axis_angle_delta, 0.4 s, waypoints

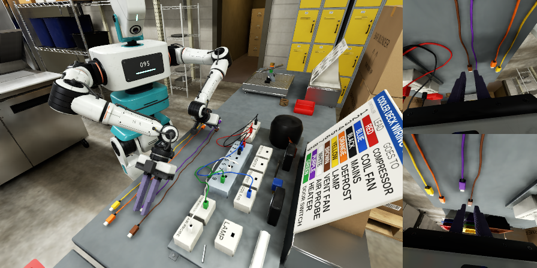R 548 -327 56, 21 -68 -71, 96 29 0, 23. L 375 214 57, -23 67 -71, -95 -32 1, 23. Base. Camera 971 -449 599, -60 58 -55, 71 71 -3

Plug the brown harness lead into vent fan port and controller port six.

right position: 1.1 -3.3 -2.3; rotation: 0.67 -0.63 -0.40 0.1
left position: -1.2 3.3 -2.3; rotation: -0.29 -0.88 0.37 0.1
